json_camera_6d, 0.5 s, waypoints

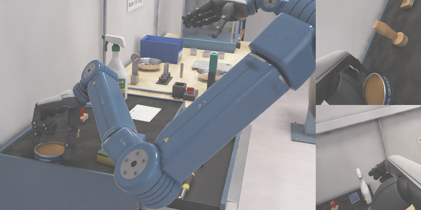R 164 -302 1714, -72 66 -21, -62 -48 61, 136, tips 21 -15 175, 30 148 177, 6 149 178, -18 150 173, -40 147 146. L -329 125 1380, -29 96 3, 81 26 -52, 81, tips 22 4 177, 22 -134 178, 9 -62 106, -14 -57 94, -30 -55 85. Camera 1631, 5 -93 -36
{"right": {"position": [0.164, -0.302, 1.714], "rotation": [-0.307, -0.569, -0.762, -0.624, -0.484, 0.613], "gripper": 0.136, "thumb": [0.021, -0.015, 0.175], "index": [0.030, 0.148, 0.177], "middle": [0.006, 0.149, 0.178], "ring": [-0.018, 0.150, 0.173], "little": [-0.040, 0.147, 0.146]}, "left": {"position": [-0.329, 0.125, 1.380], "rotation": [0.506, 0.131, 0.852, 0.811, 0.264, -0.522], "gripper": 0.081, "thumb": [0.022, 0.004, 0.177], "index": [0.022, -0.134, 0.178], "middle": [0.009, -0.062, 0.106], "ring": [-0.014, -0.057, 0.094], "little": [-0.030, -0.055, 0.085]}}

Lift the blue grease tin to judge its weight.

{"right": {"position": [0.164, -0.302, 1.714], "rotation": [-0.306, -0.570, -0.763, -0.624, -0.485, 0.613], "gripper": 0.136, "thumb": [0.021, -0.015, 0.175], "index": [0.030, 0.148, 0.177], "middle": [0.006, 0.149, 0.178], "ring": [-0.018, 0.150, 0.173], "little": [-0.040, 0.147, 0.146]}, "left": {"position": [-0.330, 0.137, 1.384], "rotation": [0.506, 0.132, 0.853, 0.810, 0.268, -0.522], "gripper": 0.078, "thumb": [0.021, 0.000, 0.176], "index": [0.021, -0.132, 0.178], "middle": [0.009, -0.062, 0.106], "ring": [-0.014, -0.057, 0.094], "little": [-0.030, -0.056, 0.085]}}
